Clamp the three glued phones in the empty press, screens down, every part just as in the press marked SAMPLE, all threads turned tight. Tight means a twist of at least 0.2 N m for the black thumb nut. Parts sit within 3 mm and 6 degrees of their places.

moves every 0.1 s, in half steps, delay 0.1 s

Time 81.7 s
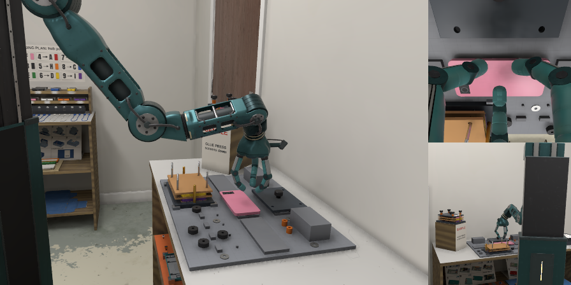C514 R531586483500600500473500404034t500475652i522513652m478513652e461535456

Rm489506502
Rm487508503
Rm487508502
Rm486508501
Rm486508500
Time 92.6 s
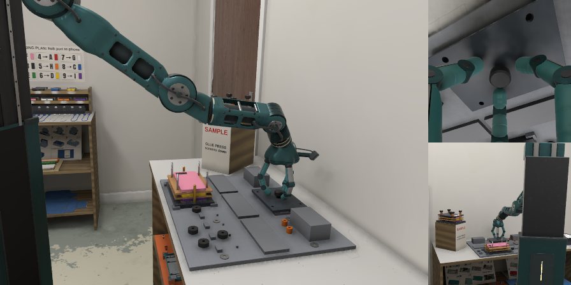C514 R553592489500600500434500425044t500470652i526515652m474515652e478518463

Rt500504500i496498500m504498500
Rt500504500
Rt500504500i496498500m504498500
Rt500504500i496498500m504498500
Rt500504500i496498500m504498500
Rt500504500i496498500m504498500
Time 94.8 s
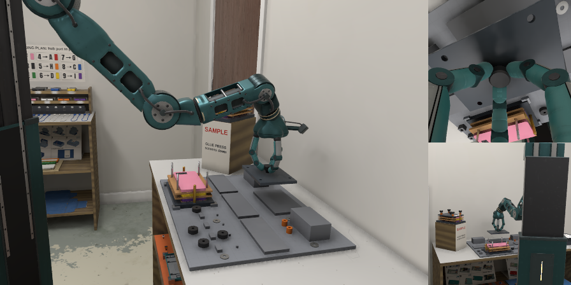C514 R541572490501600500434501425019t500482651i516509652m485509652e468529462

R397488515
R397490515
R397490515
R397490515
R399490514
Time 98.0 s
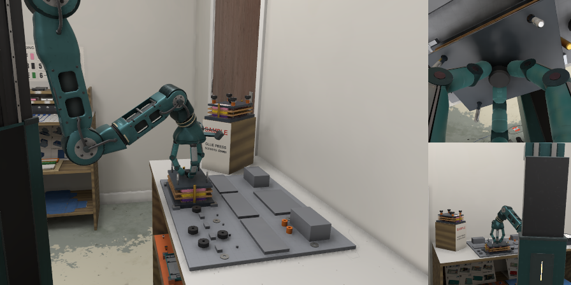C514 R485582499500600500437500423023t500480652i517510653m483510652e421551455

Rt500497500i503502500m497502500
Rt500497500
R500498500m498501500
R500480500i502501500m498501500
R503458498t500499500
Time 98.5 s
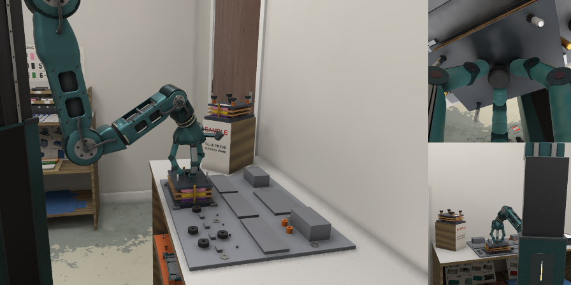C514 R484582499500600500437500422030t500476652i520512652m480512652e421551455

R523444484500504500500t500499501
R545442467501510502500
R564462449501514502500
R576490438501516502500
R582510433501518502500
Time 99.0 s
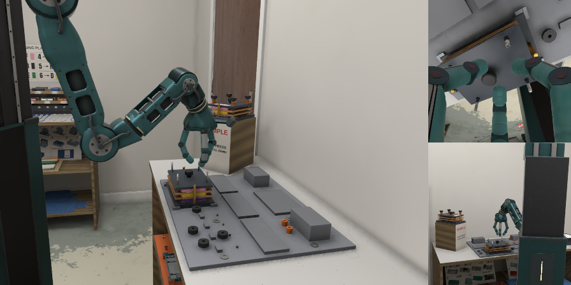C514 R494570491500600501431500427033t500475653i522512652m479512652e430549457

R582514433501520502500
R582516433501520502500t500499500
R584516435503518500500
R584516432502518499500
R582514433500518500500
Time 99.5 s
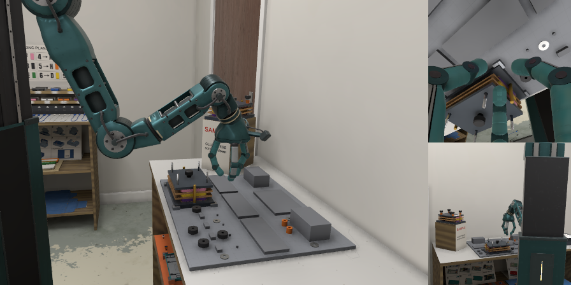C514 R516574473498600503420500440033t500474653i522512652m479512652e443546454

R582514433500518500500
R582516433502518499500
R582516433502520499500
R582514433501520502500
R582514436500518500500
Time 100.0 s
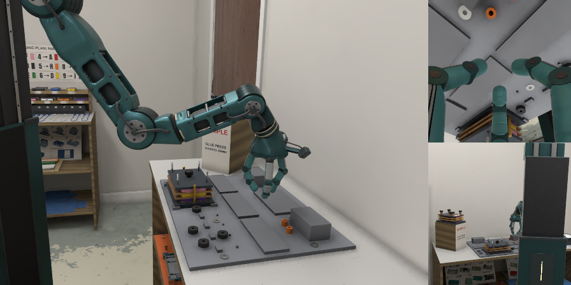C514 R538578455497600505411500455034t500474653i522512652m479512652e458538448

R577516439502516499500
R558520453502514499500
R534524473
R515520489499504498500
hold
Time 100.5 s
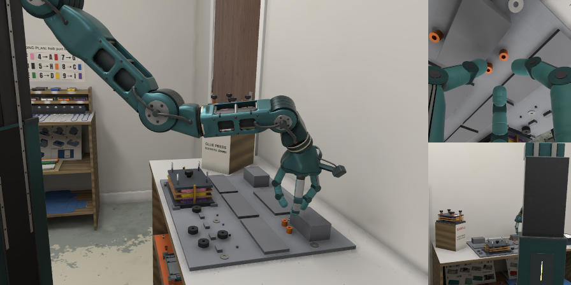C514 R553583443496600507406499465034t500474653i522512652m479512652e472526441

hold
hold
R500502500
Rt500488500i494497501m496502501
Rt500480503
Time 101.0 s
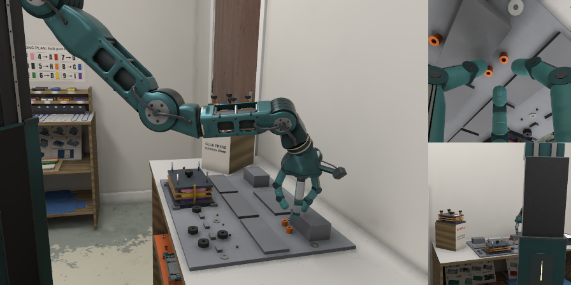C514 R553584442497600507406499466034t500474653i521512652m479512652e472526441

Rt500480502i494497500
Rt500480501i494496499
Rt500480499
Rt500480499
Rt500480497
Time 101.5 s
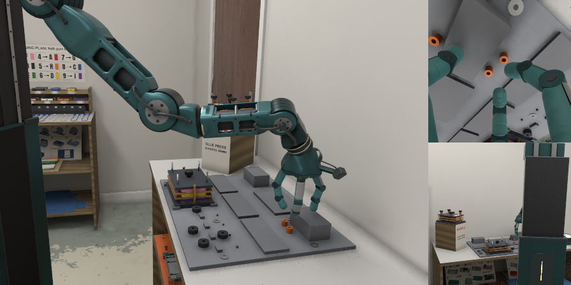C514 R553584442497600507406500466052t500441655i513507652m475514653e472526441

Rt500480495
Rt500483495
Rt500488497
Rt500493498
Rt500495499
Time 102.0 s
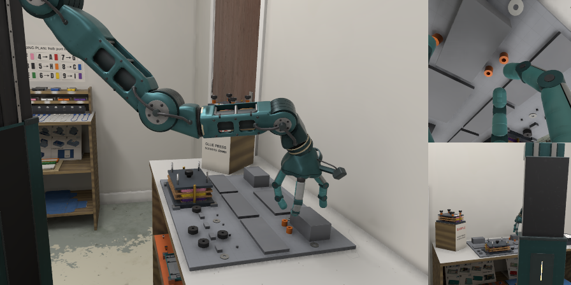C514 R553584442497600507406499466069t500415649i512507652m475514653e472526441

Rt500495499
R500506500t500499500
R502524499t500498500
R502540499t500498499
R502546499t500498499
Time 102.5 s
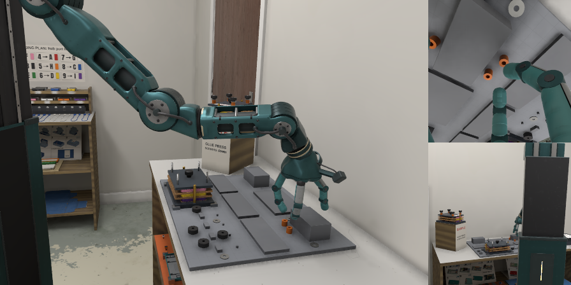C514 R553587442497600507406499466072t500410648i512507652m475514653e473526441

R500544500t500497499
R500536500t500499500
R500524500t500499500
R500510500t500498499
hold
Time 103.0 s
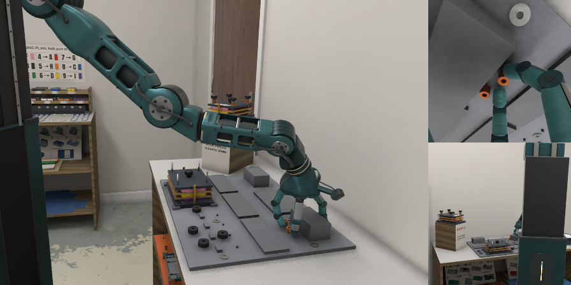C514 R553596442497600507406499466074t500407647i512507652m475514653e475524441

R500500500499500498500
Rt500499500
hold
Rt500499500m502499500
Rt500498499
hold
Rt500498499m502499500
Rt500499500m502499501
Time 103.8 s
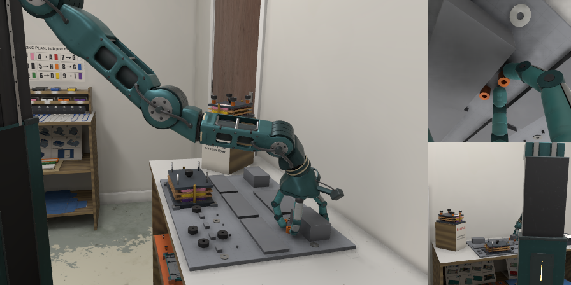C514 R553597442498600506406500466075t500403645i512507652m477513653e474524441

Rt500499500
Rt500499499m502499500
Rt500498499m502499500
Rm502499500
Rt500499500m502499500
Rt500499500m502499500
Rt500499499m502499500
Rt500498499m502499500
Rt500498499m502499500
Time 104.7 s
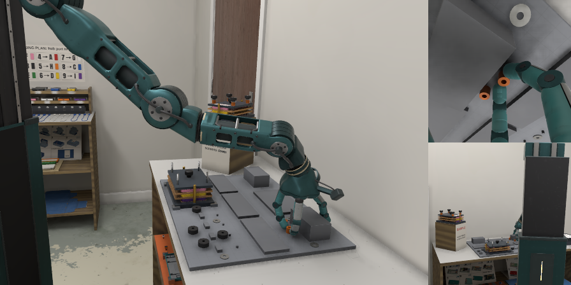C514 R553597442498600506406500466074t500400644i512507652m481511654e474524441

Rt500499500m503499500
Rt500499499
Rt500498499m503498500
hold
Rt500499500m503498500
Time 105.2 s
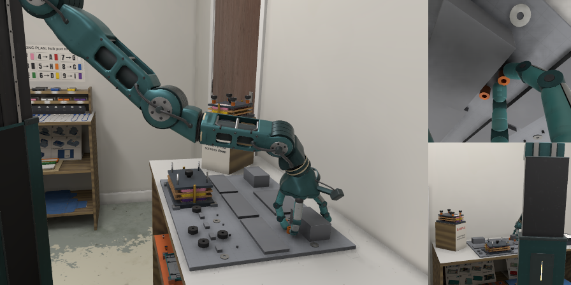C514 R553596442498600506406500466074t500397643i512507652m483510654e474524441

Rt500498499m503498499
Ri499499500
Rt500497498i498499500
Rt500497498i497498499
hold
hold
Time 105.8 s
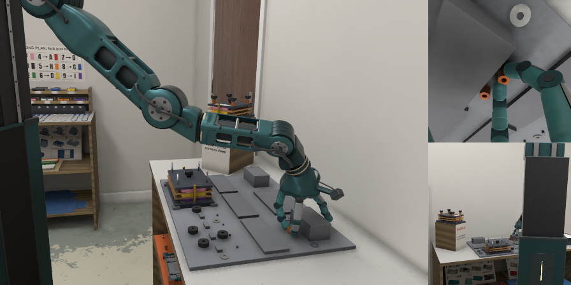C514 R553596442498600506406500466076t500393641i513507653m485509654e474524441

hold
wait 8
R498498501
R491484509500496500500
R478468521500490500500
R455462540500480500500
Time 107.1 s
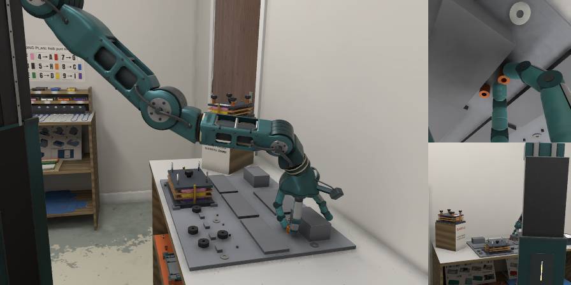C514 R553595443498600506406500465077t500392640i512507653m485509654e473525441

R435464557500474500500
R424464565500470500500
R420462570501468502500
R420464570501466502500
R422464569500466503500
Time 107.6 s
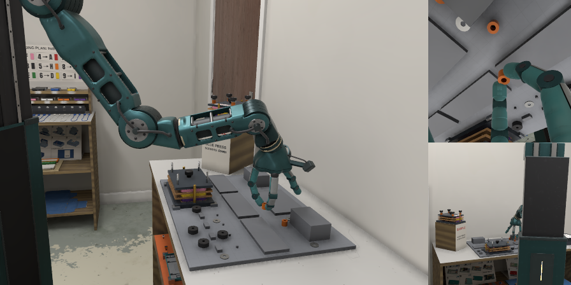C514 R536585457497600505417501445077t500392640i512507653m485509654e458538447

R422464569500466503500
R423462571500468503500
R421462572501468502500
R423464571501468502500
R423466568501468504500
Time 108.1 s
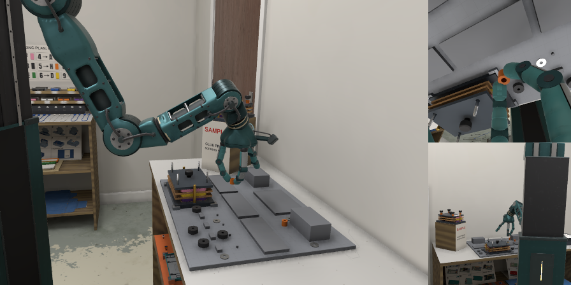C514 R516575476496600504437500423077t500392640i512507653m485509654e447544453

R430470563500470503500
R450492546501478502500
R470516529501486502500
R487518512
hold
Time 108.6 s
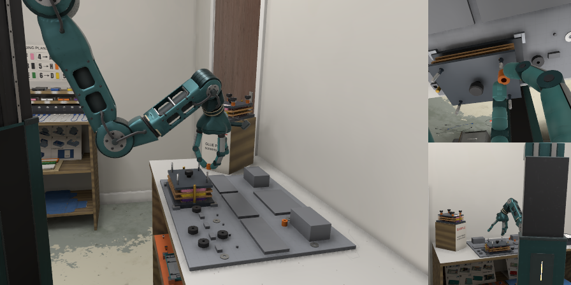C514 R501572489495600502455500410077t500392640i512507653m485509654e440546457

R502500499501500502500
hold
R500500500
R498506501
R497510500
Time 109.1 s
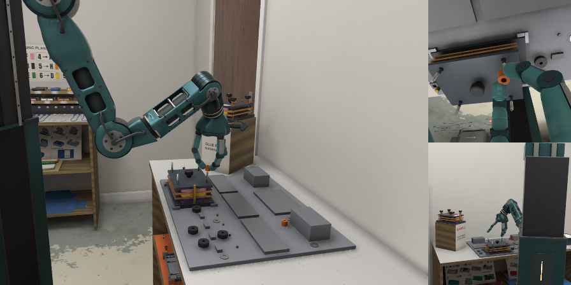C514 R500572490494600503456500410077t500392640i512507653m485509654e440547457

R499512498
R502510499
hold
R500502500
hold
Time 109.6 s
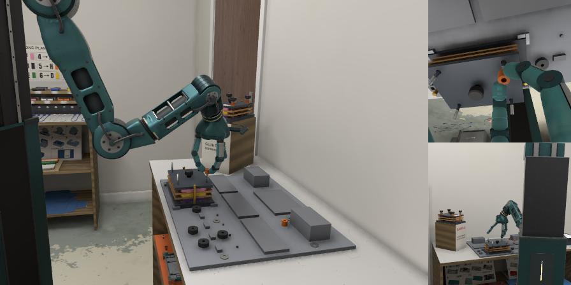C514 R500575490494600503456500410077t500392640i512507653m485509654e439547457

hold
R500514500t500497498i500500499
R500528500i499500499
R500534500
R500532500i498499498
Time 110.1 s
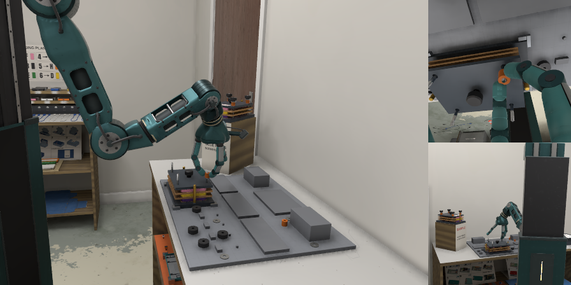C514 R500579490494600503456500410079t500389638i513508653m485509654e438547456

R500520500t500501500i497498498
Ri496498498
hold
hold
Rt500515509i504502499m496502499
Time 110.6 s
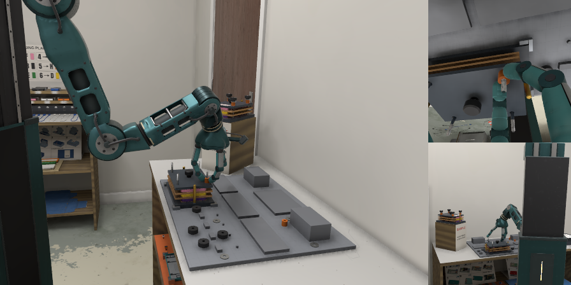C514 R500582490494600503456500410078t500390638i512507652m485509654e436548456

Rt500513509m492505503
Rt500513508m492505503
Rt500514507i504502500m491505503
Rt500514506i505503500m491505502
Rt500514506i505503501m491505502
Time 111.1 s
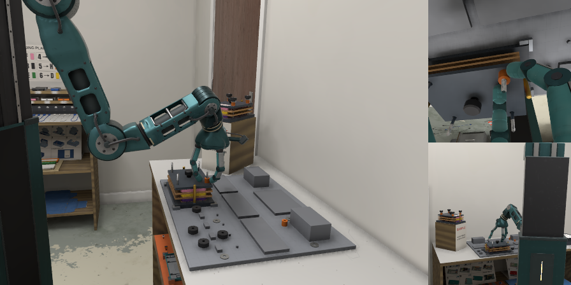C514 R500582490494600503456500410074t500410650i517510651m476514656e436548456

Rt500515505i506503501m491505502
Rt500515504i506504501m491505501
Rt500515503m491505501
Rt500515503m491505501
Rt500515502m491505501
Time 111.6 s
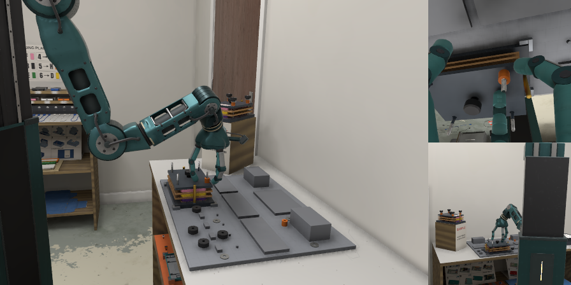C514 R500582490494600503456500410073t500433657i525514652m466520658e436548456

Rt500515501m491505500
R500498500t500524499m486508500
R505480496t500524498m486508499
R516464488499502498500t500523496m486508498
R542468469496504498500t500521495m486508497
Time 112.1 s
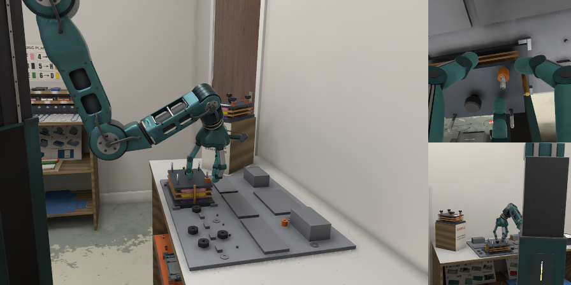C514 R501579489494600503456500410065t500465657i525515652m450529658e437548456

R568486451496506498500t500517496m486508497
R581500439496508498500m486508496
R586508435495508496500t500505499i500500501m486508495
R586510435495508496500m486508494
R586510438495508496500m487508494
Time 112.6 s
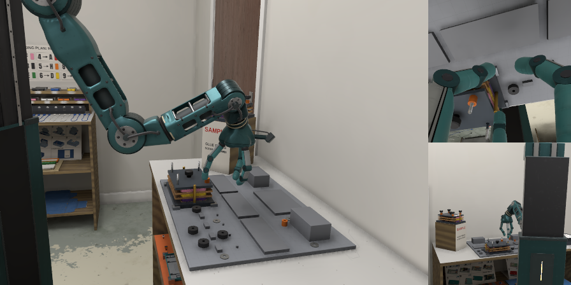C514 R519577475496600499451497413067t500485653i526515652m429541653e450543454

R585510436494508495500m487508493
R585510436494508495500m487507492
R583510437495508496500m489506492
R578510444495508496500m491505493
R557518459496506495500
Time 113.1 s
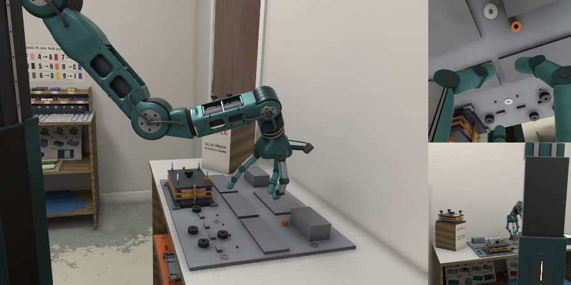C514 R542580458498600495444494417082t500486653i525515653m410552642e466532448

R532524477
R513518491
R503504498499500498500
hold
hold
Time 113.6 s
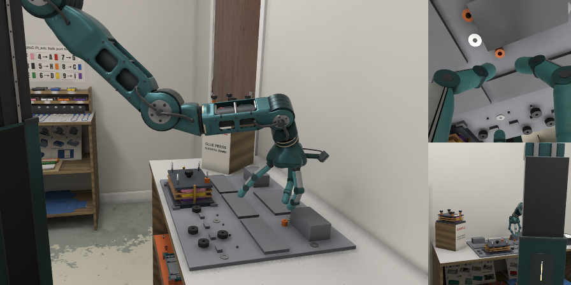C514 R548584453499600493442494418085t500486653i525515653m406554639e472526446

R500520503
R500538503
R498548501
R500546500
R500538500
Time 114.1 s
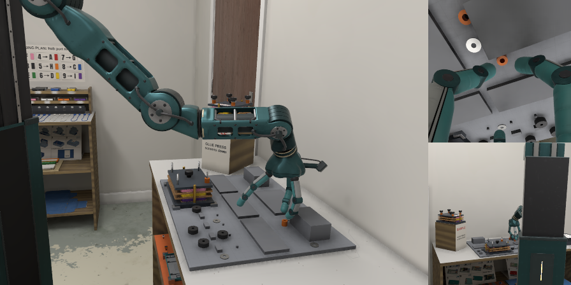C514 R548592454499600493443494418085t500486653i525515653m406554639e472526446

R499526498
R499514498
R500504500
hold
hold
R500500500
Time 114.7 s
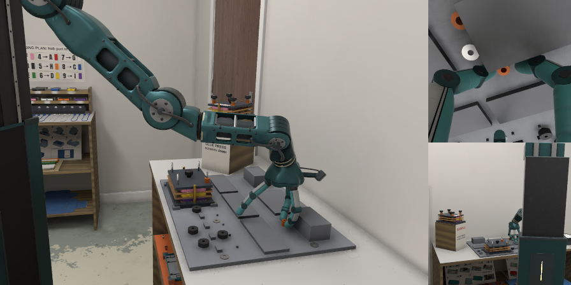C514 R548596454499600493443494418085t500486653i525515653m406554639e473526446

Ri498499501
hold
Ri498499501
Ri498499501
Ri498499501
Ri498499501
Ri497498500
Ri497498500
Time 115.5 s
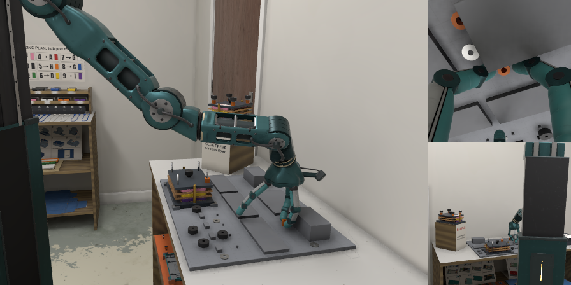C514 R548596453499600493443494418082t500486653i522513655m406554639e473526446

Ri496498500
Ri496498499
Ri496498499
Ri496497499
Ri496498499
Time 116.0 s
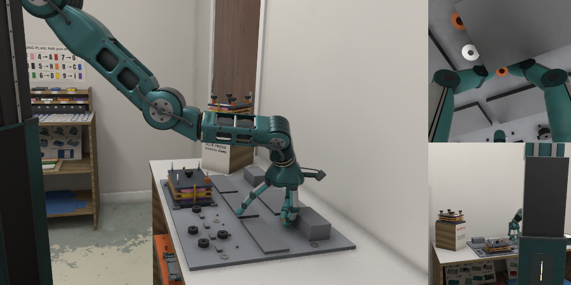C514 R548596453499600493443494418078t500486653i517510654m406554639e473526446

Ri496498499
Ri495497498
Rt500502499
hold
Rt500503499
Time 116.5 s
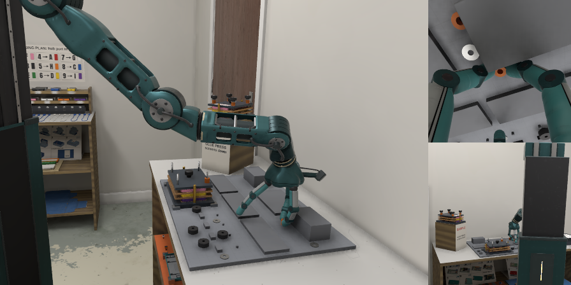C514 R548596453499600493443494418077t500485653i515508654m406554639e473526446

Rt500503499
hold
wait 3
R498498501
R491484511
R478470524
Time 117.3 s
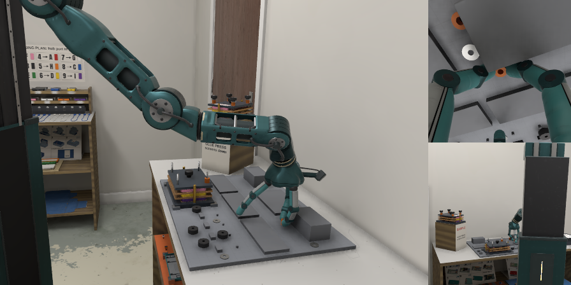C514 R548596454499600493443494418076t500486653i515508654m406554639e473526446

R456466544499496498500
R438468565500494500500
R426470576500494500500
R426470578500494500500
R426472578500494503500
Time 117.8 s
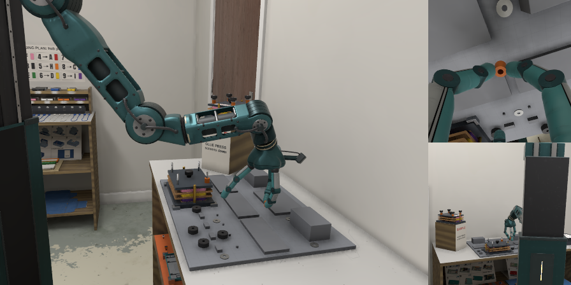C514 R536588466501600493445495417076t500486653i515508654m406554639e460537452

R426472578500496503500
R426472578501496502500
R426470578501494502500
R425470577500494503500
R425470577500494503500
